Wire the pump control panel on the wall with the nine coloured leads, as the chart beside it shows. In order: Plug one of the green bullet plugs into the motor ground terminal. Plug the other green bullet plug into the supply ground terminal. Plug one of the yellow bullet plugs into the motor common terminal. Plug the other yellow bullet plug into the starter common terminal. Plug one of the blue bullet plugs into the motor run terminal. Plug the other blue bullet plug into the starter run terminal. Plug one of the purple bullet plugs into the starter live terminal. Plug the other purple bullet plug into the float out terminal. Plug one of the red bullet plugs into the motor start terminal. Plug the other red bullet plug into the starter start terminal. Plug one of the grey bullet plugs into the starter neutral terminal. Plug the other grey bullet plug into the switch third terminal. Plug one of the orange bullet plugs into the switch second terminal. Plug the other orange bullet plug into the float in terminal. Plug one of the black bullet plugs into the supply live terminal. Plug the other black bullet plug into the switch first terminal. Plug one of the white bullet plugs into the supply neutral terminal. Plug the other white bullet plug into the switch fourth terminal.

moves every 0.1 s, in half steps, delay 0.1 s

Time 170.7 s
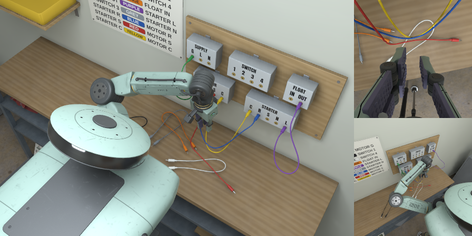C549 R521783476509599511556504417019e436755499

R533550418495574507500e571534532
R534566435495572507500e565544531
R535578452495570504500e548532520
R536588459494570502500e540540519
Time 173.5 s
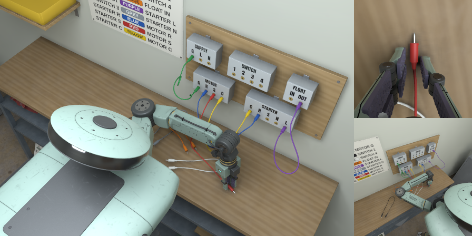C549 R544846457509599490421501439020e462799510

hold
hold
hold
hold
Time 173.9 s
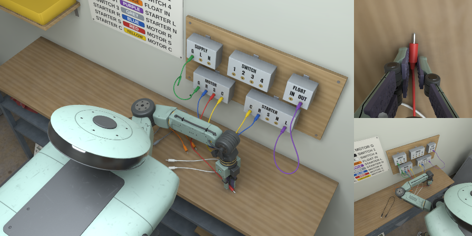C549 R544846457509599490421501439011e462799510

hold
hold
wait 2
R497492497
R495478494500496503500
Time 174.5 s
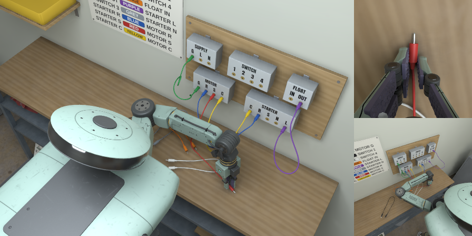C549 R544846457509599490421501439011e462798510

R492458491501484502500e506466500
R490442485503470503500e507452502
R489430483503452503500e510440499
R490424482503438503500
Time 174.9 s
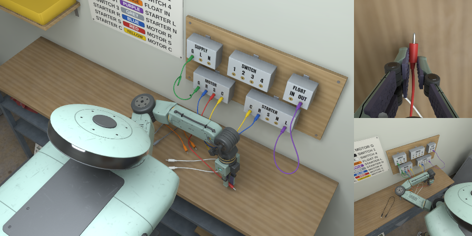C549 R541834454509599493437501423011e463789510

R494422487504430502500
R502422493504428502500
R511422501503430500500e514420486
R517418504503428497500e512414480
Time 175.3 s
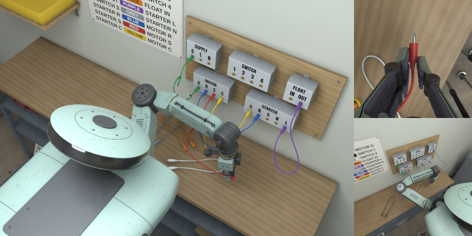C549 R542817452510600501484503401011e467772508

R521418506502428496500e509416477
R521422506503430495500e508420472
R521420509504428492500e504420468
R521420509504428492500e514442473
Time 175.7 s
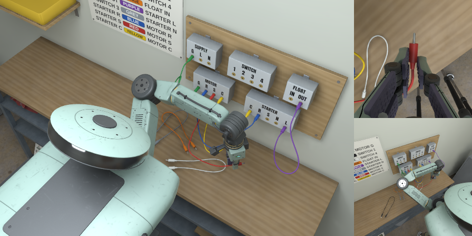C549 R546799454511599510537505407011e468754502

R522422510502432490500e520460478
R528428515502436490500e519460476
R540440532502446490500e530482486
R550454550504456492500e532494491
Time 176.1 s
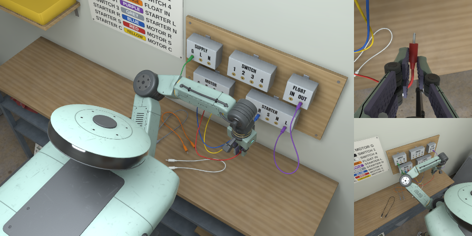C549 R552783458512598517576502435011e473747497

R556482563502472493500e526502497
R558500569502482496500e521506500
R551518567e518516506
R543530560e512522508
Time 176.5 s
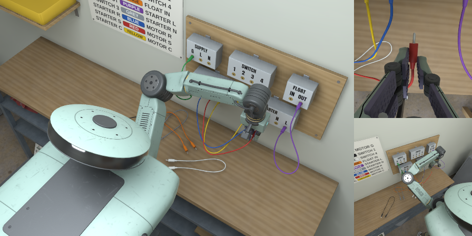C549 R564782472511598519585500447011e479748497

R535530551e509520508
R528524542502500499500
R520514530
R513508518
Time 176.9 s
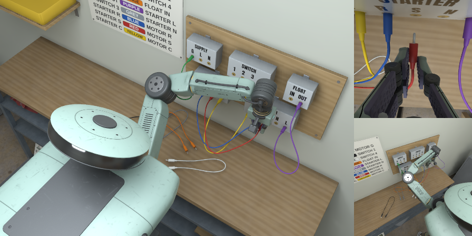C549 R570787481511598519585500447011e481752498

hold
R501502502
hold
hold
R501500502
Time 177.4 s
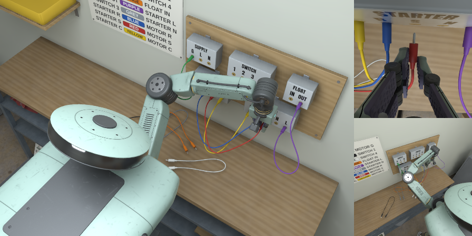C549 R571787482512597519585500447011e482752498

R504500505502500499500
R506500508503500497500
R505500509
R505500509
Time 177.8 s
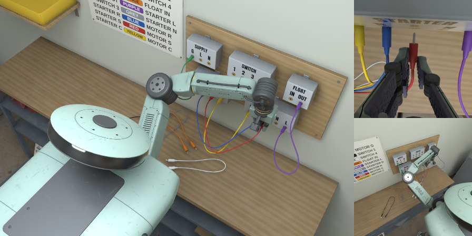C549 R572787483513597521585500447011e482752499

R506500510
R508500509
R508500509
R507498512
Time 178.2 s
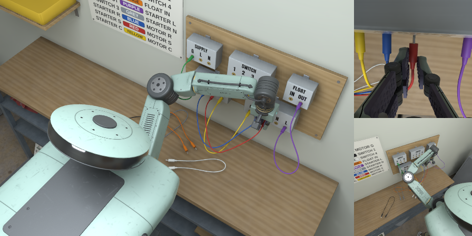C549 R573787485512597520585500447011e483753498

R509500514
R507500512
R509500514
R511500517
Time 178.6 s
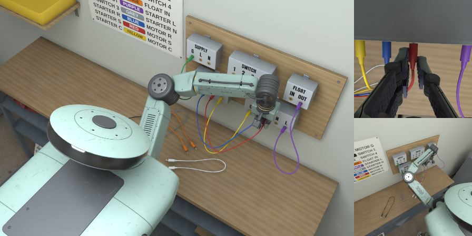C549 R574787486512597520585500447011e484753498

R513500518
R510500515
R511502519
R510502518
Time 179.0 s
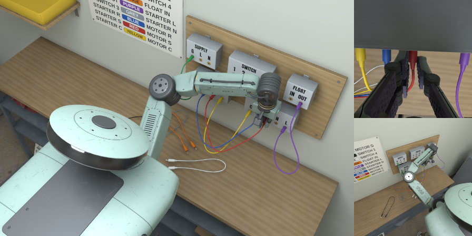C549 R575787487511598519585501447011e484754498

R509502514
R505502509
R504502507
R502500506
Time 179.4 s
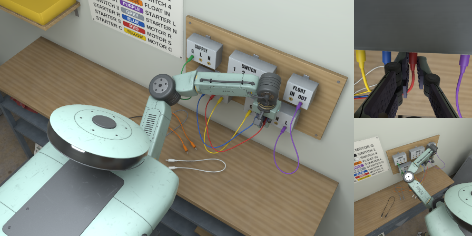C549 R575787487512597520585500447011e484754499

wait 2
R501500504
R500500500
hold
R499500498502500499510e493492498
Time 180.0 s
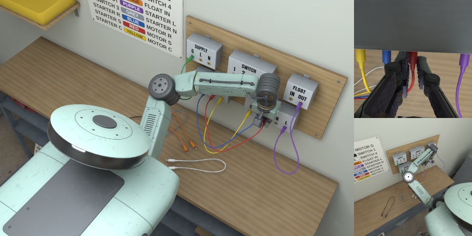C549 R575787487513597520585500447011e484754499

R497500500500500500509
hold
hold
hold
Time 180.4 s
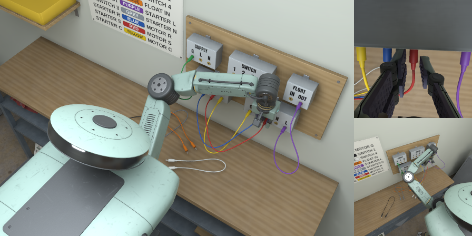C549 R574787487513597520585500447020e483753498

hold
R485492476
R467484452
R457470437
R453464432e480470488
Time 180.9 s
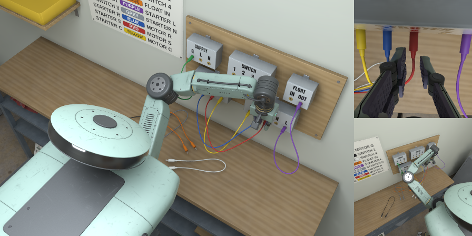C549 R570785480513597521585500447020e480751498

R458468444
R461474454
R454480455
R443484448500504503523
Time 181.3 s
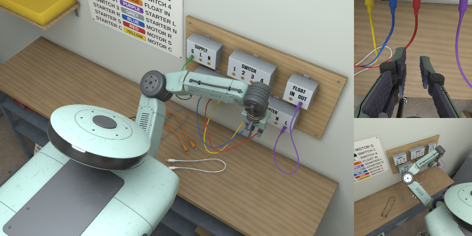C549 R561778468513597521585500447020e476746496

R435492445500516506500e472492500
R428498443501532510500
R422506445502548514500
R418512449501562517500
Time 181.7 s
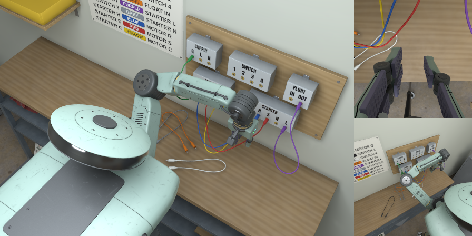C549 R546777457512597520575504434039e470747498

R417518463500570518500e482542525
R416522481498572520500e456530519
R418528509499570517500e419522513
R418532530499570517500e397528511
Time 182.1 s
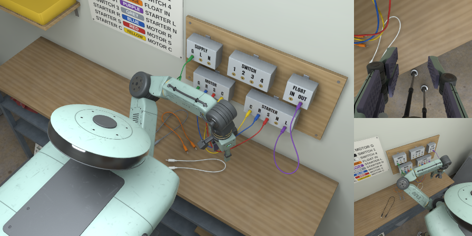C549 R528781450509598515532511406043e460753502

R417534544497570515500e387538506
R416534550497572515500e382546500
R416534550496572514500e386550492
R418534548497572513500e388552482
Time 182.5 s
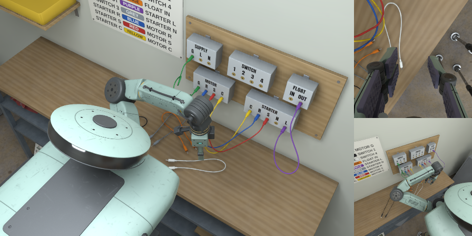C549 R510788460506599510478511403043e435763502

R416534550496570511500e390554472
R416534550496572511500e394556464
R416534550495572509500e399554454
R418534548496570508500e407552448
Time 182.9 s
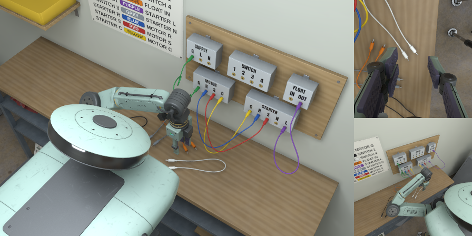C549 R492796470503600504431505427043e412776494

R413534549496572508500e408546437
R415534548495574507500e408532425
R414534546492574506500e415518415
R416534547494572505500e425510414
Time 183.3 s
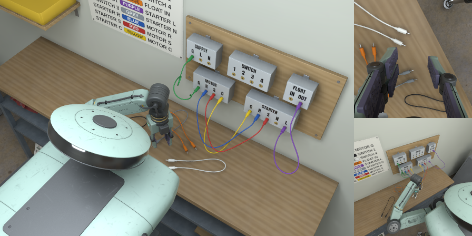C549 R474803481499600499404499473043e392785478

R422534553493570504500e443508425
R432534562493570504500e459502445
R463538578493564501500e486484478
R495542596493560501500e508458506
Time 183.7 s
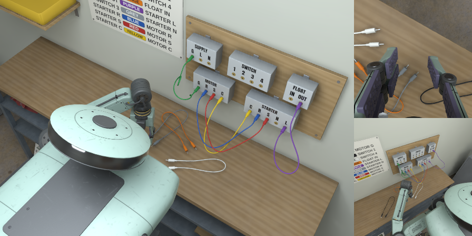C549 R459811492496600494403497524043e384785467

R519546610496554501500e530434532
R533548611497546500500e545422544
R533554592497534500500e545444544
R526560572500524500500e538486542
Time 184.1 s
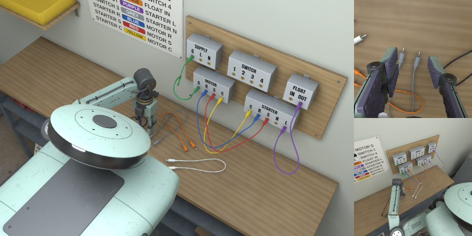C549 R463821514493599489419500558043e392772475

R518550543502514499500
R511534519
R508516506504500499500
hold
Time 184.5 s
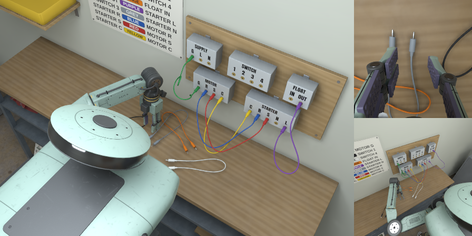C549 R466831522492599489424501565043e395775479

R501500502
hold
R500502500500500500479
R502512499500504500500
